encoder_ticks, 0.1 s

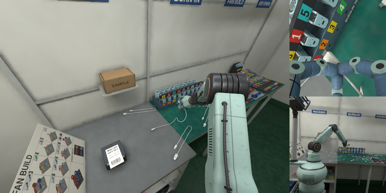R joints 45 41 90 -96 -29 -112, 544 -429 132, 69 -12 -72, -72 3 -69, 0, tips 0 -7 131, 8 4 132, -8 4 132. Torso joints 266. Base. Camera 51 169 731, 71 -38 -59, -47 -88 0
2564,2517,3068,960,1724,779,0,0,-7,131,8,4,132,-8,4,132,266,0,0,2048

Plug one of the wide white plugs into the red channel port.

2528,2551,3084,1061,1729,646,0,0,-3,129,-1,-1,125,1,0,125,266,0,0,2048
